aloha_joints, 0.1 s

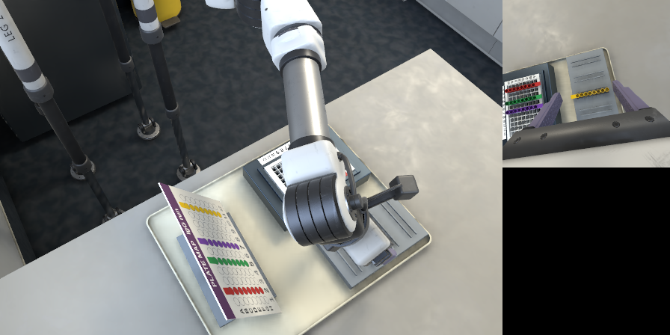R joints -32 94 93 68 114 104 -117, 887 90 67, 5 53 -85, 99 -11 -1, 94. Torso joints 623. Camera 988 -215 679, -40 33 -85, 63 78 0
[-0.550, 1.633, 1.628, 1.190, 1.983, 1.818, -2.038, 0.86, 0.623]

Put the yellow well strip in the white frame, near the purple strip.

[-0.545, 1.631, 1.631, 1.185, 1.989, 1.816, -2.046, 0.86, 0.623]
